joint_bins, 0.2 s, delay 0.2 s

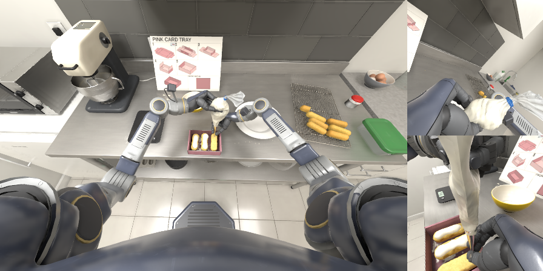R joints 43 47 -73 71 94 -68 -19, 480 -61 65, -45 46 -76, 71 71 0, 2, tips 15 38 125, 24 55 125, 6 55 125, -10 40 65, -21 39 59. L joints 27 32 -50 86 93 -54 18, 490 -70 234, -36 -91 -19, -93 37 -4, 0, tips 14 -31 124, 20 -46 124, 6 -46 125, -10 -43 56, -22 -41 51. Torso joints 692. Base. Head 0 58. Camera 103 -1 639, 53 0 -85, 0 -100 0

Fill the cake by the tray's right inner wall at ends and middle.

128 128 128 128 128 128 128 2 128 128 128 128 128 128 128 128 128 128 128 128 128 128 128 128 128 128 128 128 128 128 0 127 131 128 128 127 129 128 128 129 128 128 128 128 128 128 128 128 128 128 128 128
